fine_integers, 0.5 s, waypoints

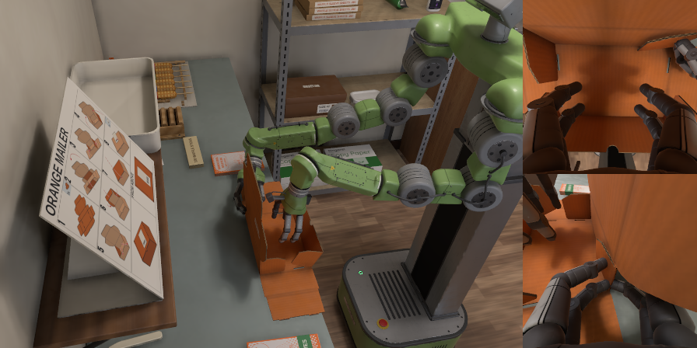R 676 -39 822, 26 83 -49, 97 -22 14, 1, tips 18 -9 143, 18 8 143, -18 8 143, -18 -7 142. L 580 78 852, 21 0 -98, 1 -100 0, 83, tips 18 51 147, 18 -48 147, -18 -47 148, -18 48 148. Base. Camera 856 989 1889, -16 -74 -66, -98 19 3
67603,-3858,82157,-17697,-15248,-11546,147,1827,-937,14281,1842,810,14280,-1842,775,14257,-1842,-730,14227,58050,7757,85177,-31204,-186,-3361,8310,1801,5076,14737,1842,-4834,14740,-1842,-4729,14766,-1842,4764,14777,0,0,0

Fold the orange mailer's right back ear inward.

66765,-3938,81745,-17927,-15183,-11585,0,1827,-37,13881,1842,-794,13478,-1842,-1228,13157,-1842,1068,13225,57646,13448,88572,-31208,227,-3494,7755,1802,4834,14604,1842,-4465,14676,-1842,-4470,14694,-1842,4478,14693,59,56,-2
